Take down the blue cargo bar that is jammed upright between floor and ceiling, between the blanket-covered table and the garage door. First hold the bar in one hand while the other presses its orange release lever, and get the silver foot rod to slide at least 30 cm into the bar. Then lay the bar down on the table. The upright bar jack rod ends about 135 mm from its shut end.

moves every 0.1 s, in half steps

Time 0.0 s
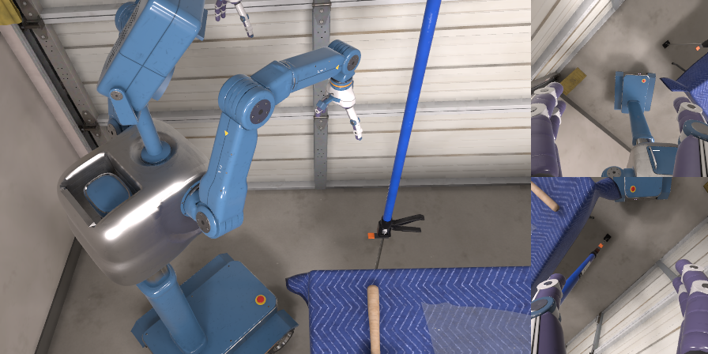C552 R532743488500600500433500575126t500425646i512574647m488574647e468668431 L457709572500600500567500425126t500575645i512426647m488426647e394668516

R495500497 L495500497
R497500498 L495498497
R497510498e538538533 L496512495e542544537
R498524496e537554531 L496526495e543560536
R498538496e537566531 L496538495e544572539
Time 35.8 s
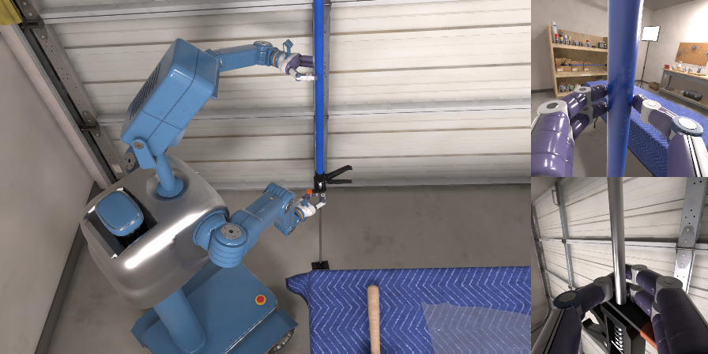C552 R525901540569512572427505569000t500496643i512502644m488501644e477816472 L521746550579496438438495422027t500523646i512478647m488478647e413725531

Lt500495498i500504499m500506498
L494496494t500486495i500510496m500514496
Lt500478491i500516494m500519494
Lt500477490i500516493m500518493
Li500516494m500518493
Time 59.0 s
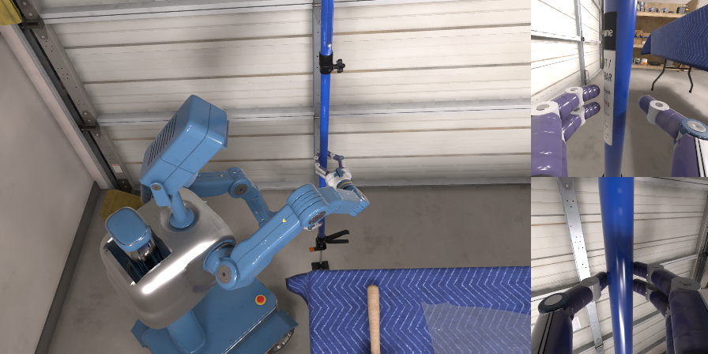C552 R525826527463499593407500463023t500480645i512521646m488521646e501769432 L521930527600500499499500400046t500532645i512469646m488469646e436852522

hold
hold
hold
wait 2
L501496498
hold
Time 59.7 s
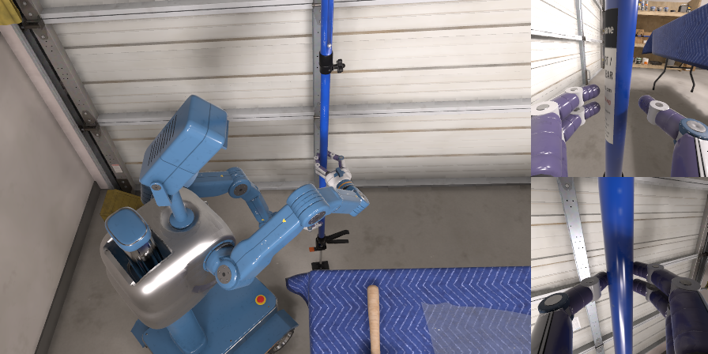C552 R525826527463499593407500463023t500480645i512521646m488521646e501769432 L521930528600500500500500400046t500532645i512469646m488469646e436852522

L498496499
hold
L498496499
Lt500496500i500505500m500505500
L503496499t500495499i500504499m500504499
L507496500t500496500i500504500m500504500
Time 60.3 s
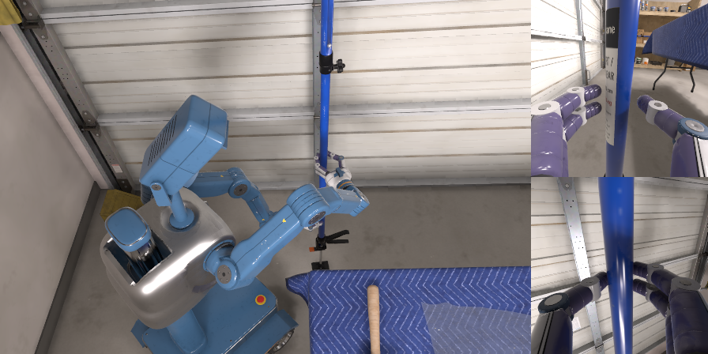C552 R525826527463499593407500463023t500480645i512521646m488521646e501769432 L521930528600500500500500400040t500529645i512472646m488472646e436853522

Lt500496500i500504500m500504500
L499496497t500496501i500504501
Li500504500m500504500
Lt500496500i500504500m500504500
Lt500495500i500505500m500504500
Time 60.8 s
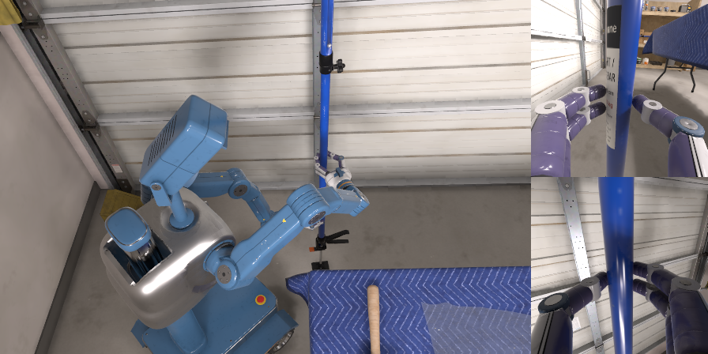C552 R525826527463499593407500463023t500480645i512521646m488521646e501769432 L522930528600500500500500400030t500524646i512477646m488477646e436853522

Lt500495500i500505500m500504500
Lt500500499i500500501m500504500
Lt500492497i500506498m500505499
Lt500484493i500512495m500511496
Lt500477490i500518493m500516494
Lt500478491
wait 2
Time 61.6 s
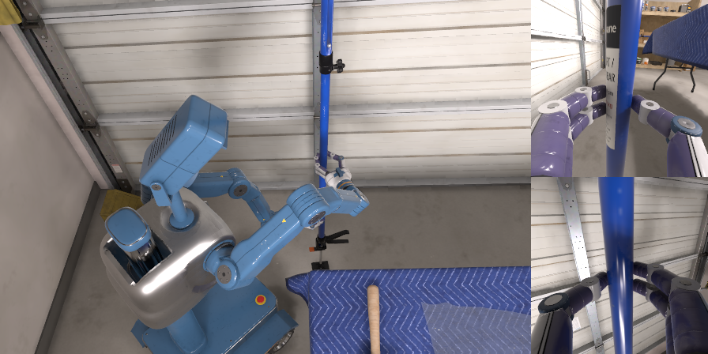C552 R525826527463499593407500463023t500480645i512521646m488521646e501769432 L523930528600500500500500400024t500520645i512480646m488479646e436853522

hold
hold
hold
L494496498
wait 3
R499498497 L497494498
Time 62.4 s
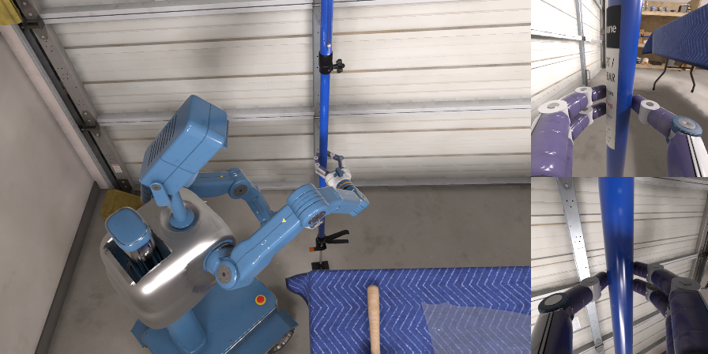C552 R525826527463499593407500463023t500480645i512521646m488521646e501769432 L522930528600500500500500400024t500520645i512480646m488479646e436853522

R499492497e514516526 L497488498e486516500
R499482497e514508526 L497480498e486508500
R498470496e512500525 L495468497e487498498
R497454493e511492524 L495452497e490486501
R496440492e511482524 L497438498e490476501
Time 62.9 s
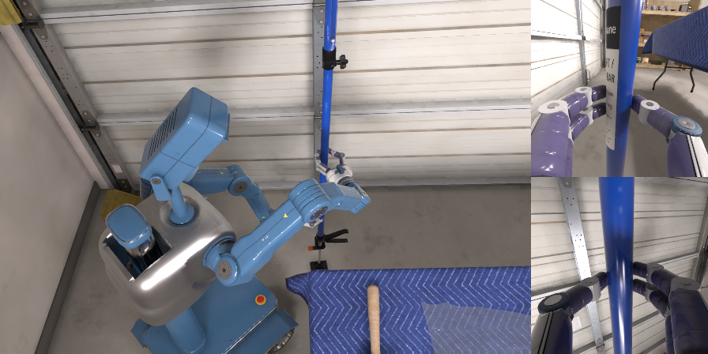C552 R526821528463500593407500463023t500480645i512520646m488520646e501764432 L522926528600501500500500400024t500520645i512480646m488479646e435848522

R493438493e509478523 L498434499e492472502
R493432496e507474522 L499426497e499458502
R493436496e507478522 L499434494e496466499
R494442494e510480525 L497440493t500480492m500517494e491476499
R494448494e511482527 L495444497e490480501
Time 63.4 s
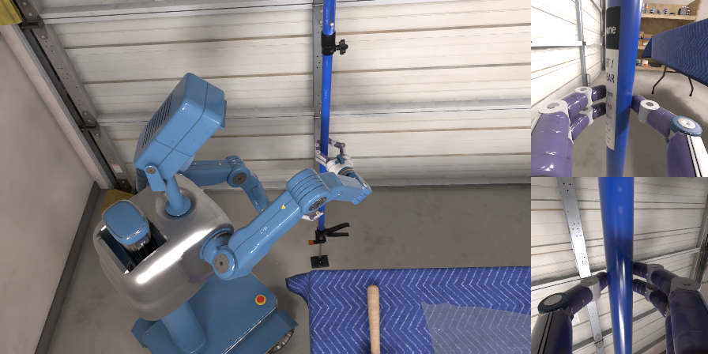C552 R526808528463500593407500463023t500480645i512521646m488520646e500751431 L522912528600501500500500400024t500520645i512479646m488479646e436835522

R494444494e511480527 L497442498e490476501
R494446494e511482527 L495444497e490478501
R493446493e511482527 L496442495e490476501
R492450495e513484528 L496446495e490480501
R492448495e511484527 L494446494e490478501
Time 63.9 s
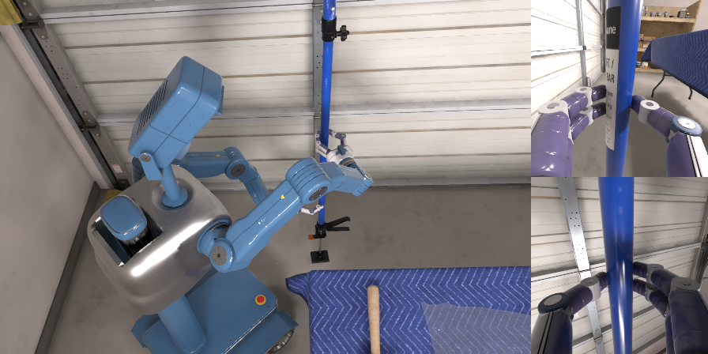C552 R526796528463500593407500463023t500480645i512521646m488520646e500739431 L522900528600501500500500400024t500520645i512479646m488479646e437823522

R493450496e513484528 L493446496e490480501
R494450494e513486528 L495446497e487482501
R493450493e513486528 L495446497e490480501
R493450493e511486527 L496446495e490480501
R493448493e513486528 L494446494e490480501
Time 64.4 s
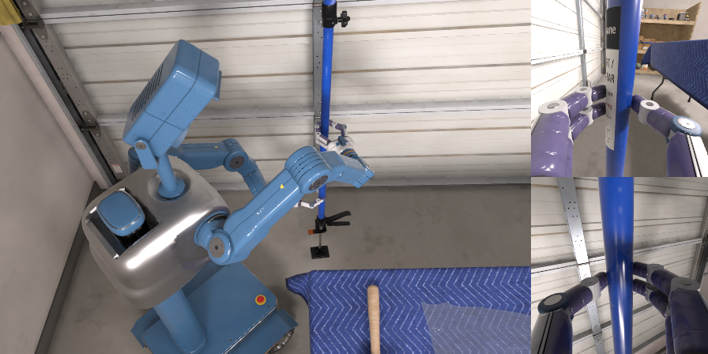C552 R526785528463500593407500463023t500480645i512521646m488520646e500728431 L523889529600501500500500400024t500520645i512479646m488479646e437811522

R493452493e515486529 L494448494e488484500
R494450494e513484530 L494446494e487480501
R494444494e512482529 L493442496e490476501
R493444493e511482527 L493440496e492474502
R491448492e512486529 L494444494e490478501
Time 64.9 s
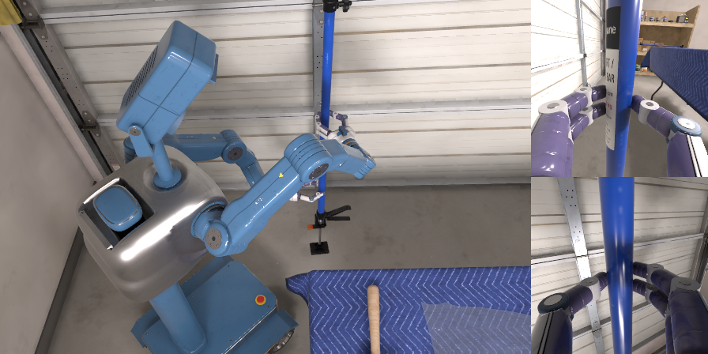C552 R526773528463500593407500463023t500480645i512520646m488520646e500716431 L522877529600501500500500400024t500520645i512479646m488479646e437800522

R491450492e512486529 L494446494e487482501
R493448493e513484530 L494444494e487480501
R493446496e513484530 L493444496e489478502
R494448494e512486529 L493444496e489478502
R493446493e512486529 L494442494e490478501
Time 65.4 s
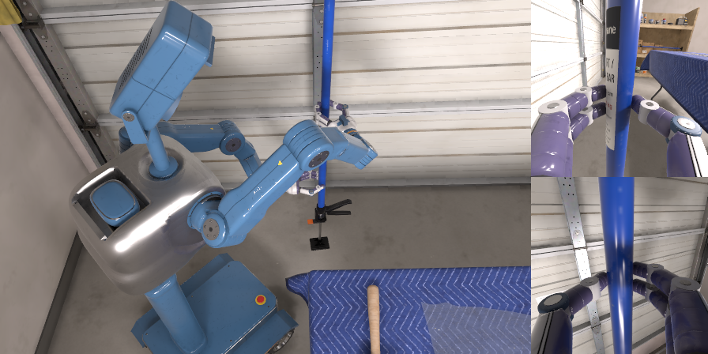C552 R526762528463500593407500463023t500480645i512521646m488520646e500705431 L522866529600501500500500400024t500520645i512479646m488479646e437788522

R491450492e513486530 L494446494e487482501
R491452492e514486533 L494448494e486486500
R491462492e517494535 L493458496e481498500
R493470493e516506534 L493466496e483508501
R494480494 L493476496
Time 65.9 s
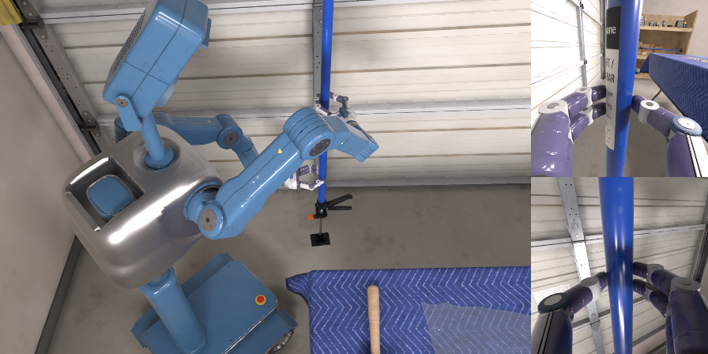C552 R526754528462499593407500462023t500480645i512521646m488520646e501695431 L523858529600500500500500400024t500520645i512479646m488479646e435780522

hold
hold
L494484494
Rt500522490i500483494m500484494
hold
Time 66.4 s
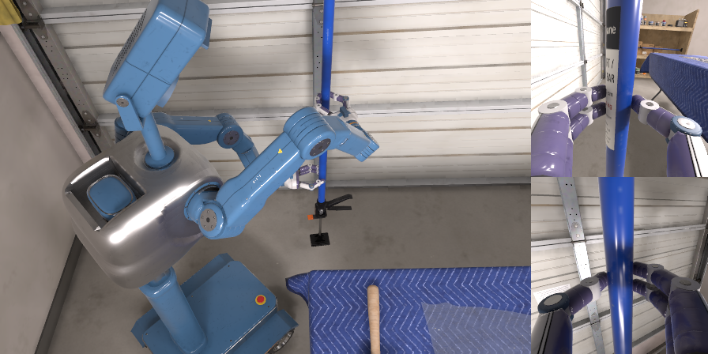C552 R526754528463499593407500463023t500480645i512521646m488520646e501695431 L523858529600501500500500400024t500520645i512479646m488479646e436779522

R491490492500502500500 L492486495499502497500
R492494490502504501500 L488490492500504500500
R493500488501508503500 L484494492501506503500
R497506483502514504500 L477502492502512504500
R497514479503518507500 L471506493501518506500
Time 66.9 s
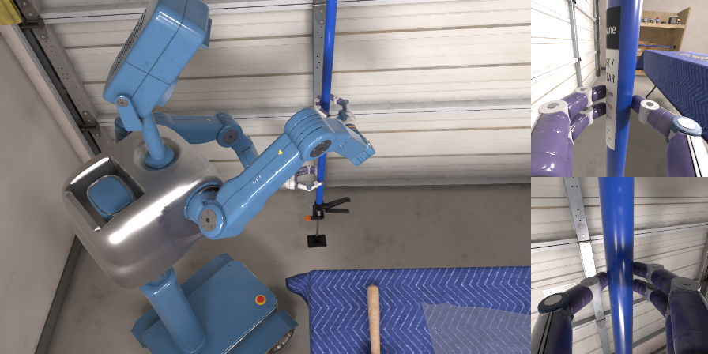C552 R526756527469498595405497469023t500480645i512521646m488521646e501695430 L520860528600503493493500400024t500520645i512479646m488479646e435780524

R497522476502522508500 L464512493502522508500
R496524473501524510500 L458516494502524511500
R495530471501526513500 L454518494501526513500
R497530472503528514500 L450516496501526513500
R497532472502528516500 L449516498503528514500
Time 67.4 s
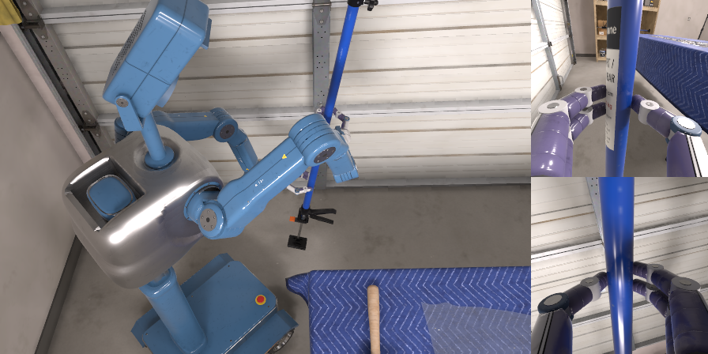C552 R528766522493494600401486492023t500480645i512521646m488520646e504697427 L510868527594515470470499405024t500520645i512479646m488479646e430781531

R497534472502526516500 L450516500502528516500
R494532472502524516500 L450512503502526516500
R494532472502524516500 L449510505503524517500
R494532472502524518500 L447508504502522518500
R493532474502522518500 L446506505502522518500
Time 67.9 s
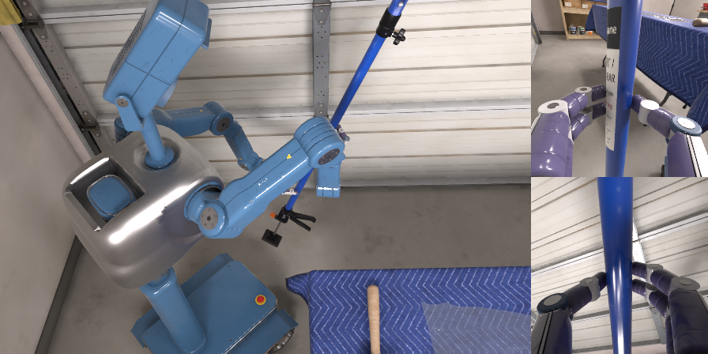C552 R531777516517494598406469514023t500479645i512519646m488519646e507702430 L497875529582530451450493414024t500520645i512479646m488479646e426780538

R493530474503520517500 L447502508502522518500
R495530475505520518500t500524490i500485495m500486496 L449500512504520519500
R493532474504518519500 L449498512504520519500
R492530476504518519500 L450494515504518519500
R494528477506516520500 L452490514505518522500
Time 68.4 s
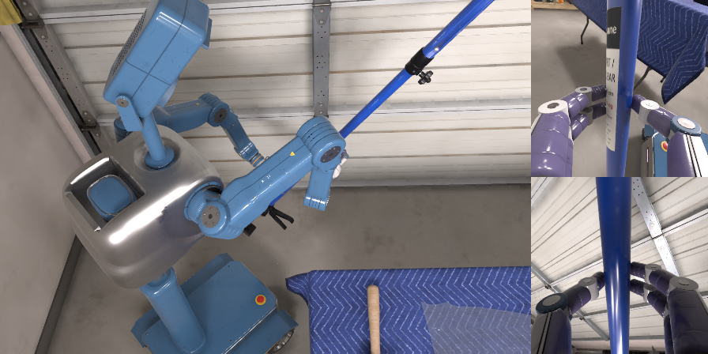C552 R533788510536496593417452530023t500477646i512518646m488517646e508709437 L485878533564545438437485424024t500520645i512480646m488480646e423775545

R494530477506516520500i500487496m500489496 L451486516505518522500
R494530477506514520500 L452484519505516522500
R494530477507514522500 L454480520506516523500
R494528477510514521500i500485494m500486494 L458476520507514522500
R493528478510514521500 L460474521509514523500
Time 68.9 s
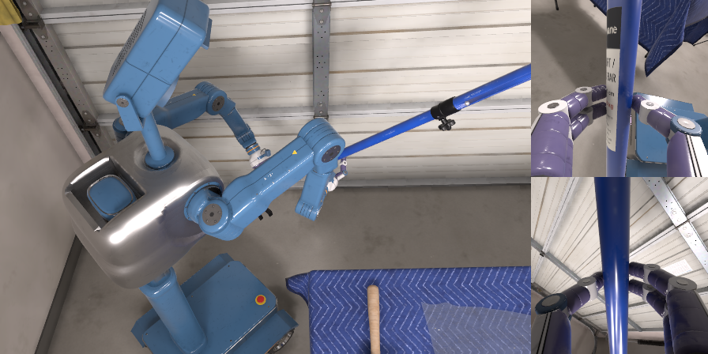C552 R535799504549500587435434537024t500475646i512516646m488515645e509717444 L473875539544560433431475432024t500521645i512480646m488480646e422766550

R493528478510512521500 L463470524509514523500
R493526478510510521500 L466466523509512523500
R493526478512510522500 L467462521511512524500
R494526480512510522500 L469458522511512524500
R494526480515508522500 L473454523511512524500
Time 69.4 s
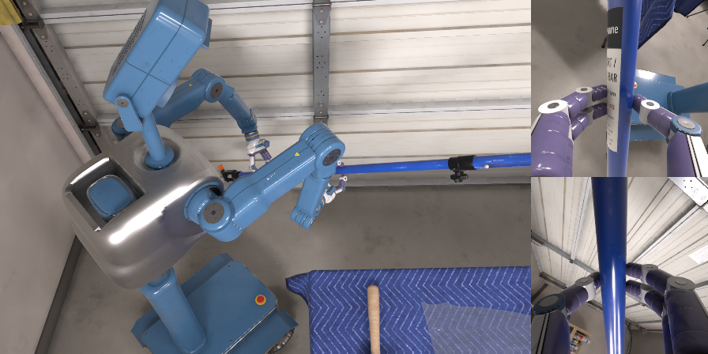C552 R537811498559506581456419538024t500472647i512513645m488512644e510726448 L465868548522574436430466437024t500521645i512480646m488481645e422754553

R496524481516508520500 L478450522512510525500
R496524481517508521500i500490496m500492497 L482446520514510526500
R496522481517508521500 L485444516514510526500
R495522482517506521500 L488442514515510524500
R495520482518506519500 L491440513515510524500
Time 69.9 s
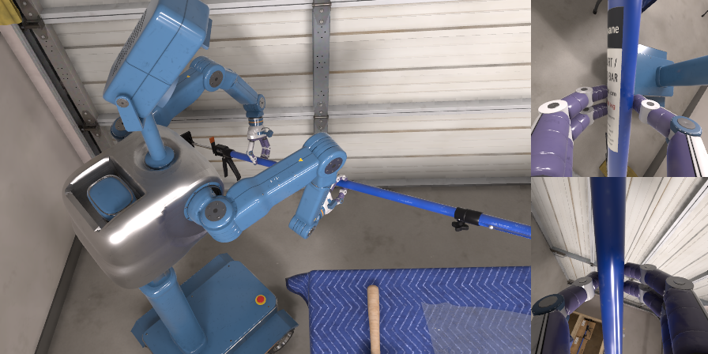C552 R538822492564509576478407529024t500470647i512512644m488510644e512735449 L461854555498584446433458439024t500522646i512481645m488481645e424739550

R497518483520506518500 L498440511515508522500t500478491m500514496
R497516483520506518500 L501440506515508522500
R498514484518506517500 L503442502516506520500
R497512486519506515500 L503444499515506517500
R499508487518504512500 L505448496513506516500
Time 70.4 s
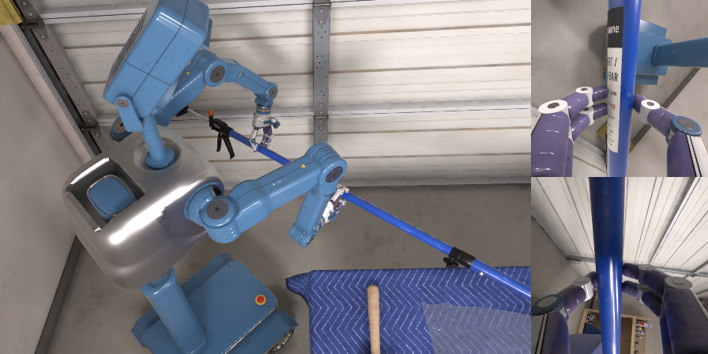C552 R539831488567510573498401516024t500468647i512510644m488509643e513745450 L464839558479589459437455436024t500522646i512481645m488481645e428728544

R498504489517504511500 L506452494513506516500
R498502489515504510500 L505458492512506515500
R498500489512504508500 L504464491509504511500
R497498491508502505500 L502472489506502509500
R496494492507502504500 L499478490506502506500
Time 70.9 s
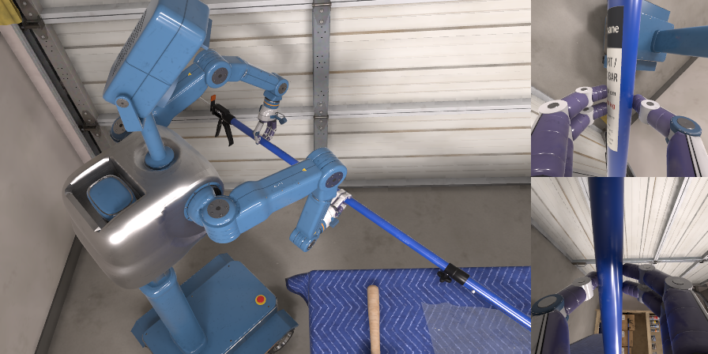C552 R541835486569509572508400506024t500469647i512511644m488510643e513750449 L467830559468589468440454434024t500521646i512481646m488481645e432724537

R491496492505502503500 L497484491504502505500
R493496493m500493497 L497484493
R493496493502500501500t500531488i500490496m500491496
Ri500489495 L496488492
Ri500488495m500489496
hold
